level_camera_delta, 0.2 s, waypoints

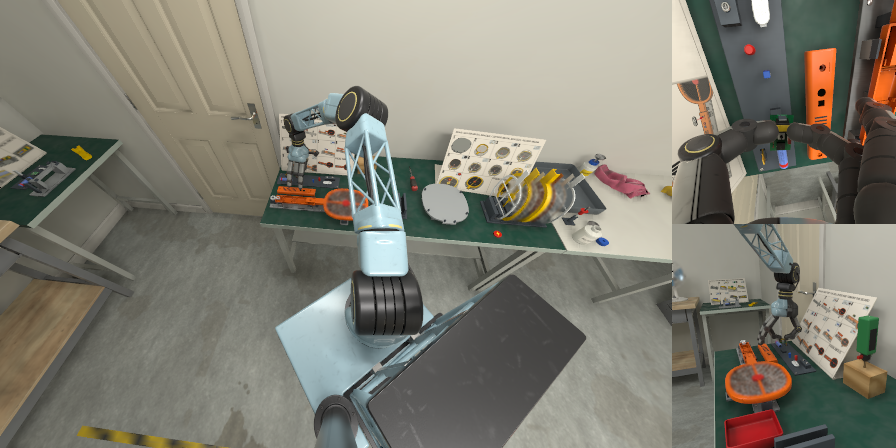R -186 840 909, -2 99 -11, -26 -11 -96, 9, tips 0 -19 158, 30 95 176, 0 13 160, -30 97 175. Camera 912, 0 82 57, 100 0 0

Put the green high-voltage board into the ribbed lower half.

R498466483502536496491t500505498i500500500m500493497r500498501
